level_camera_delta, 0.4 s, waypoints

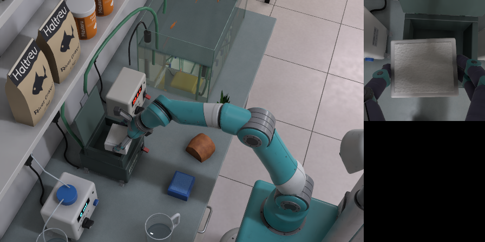R -129 1322 860, -56 82 14, 24 0 97, 75, tips 0 -46 123, 10 44 123, -10 44 123. Camera 1526, 4 82 57, 100 -4 0

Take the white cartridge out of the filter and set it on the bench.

R555516398499459499485t500516500i500488500m500487500
